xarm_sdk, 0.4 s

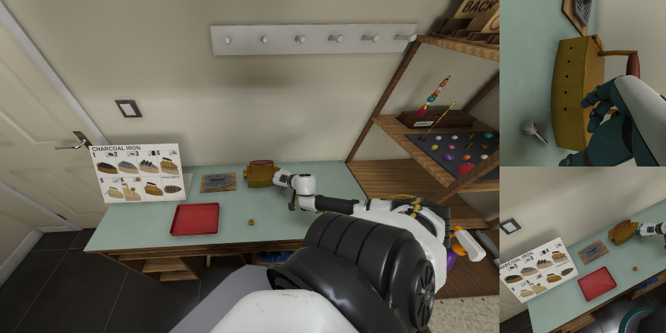R 343 -530 95, 22 -54 -81, 93 38 0, 54, tips 14 4 127, 18 91 127, 4 55 109, -10 40 66, -22 39 60. Base. Camera 50 -59 761, 53 -46 -72, -66 -75 0
arm.set_servo_cartesian([343.0, -530.0, 95.4, -179.9, 35.9, 112.1])
arm.set_gripper_position(474)
arm.move_thumb(14.4, 4.3, 126.6)
arm.move_index(18.0, 91.2, 127.4)
arm.move_middle(4.5, 54.5, 108.7)
arm.move_ring(-9.9, 40.2, 66.0)
arm.move_little(-21.6, 39.2, 59.6)
base.move(0.0, 0.0, 0.0)

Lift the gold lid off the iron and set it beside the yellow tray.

arm.set_servo_cartesian([343.0, -529.9, 95.4, -179.9, 35.9, 112.1])
arm.set_gripper_position(850)
arm.move_thumb(15.4, -11.9, 123.5)
arm.move_index(23.9, 106.2, 124.4)
arm.move_middle(5.8, 106.5, 125.5)
arm.move_ring(-9.9, 40.2, 66.1)
arm.move_little(-21.4, 39.3, 59.6)
base.move(-0.1, -0.1, 0.0)
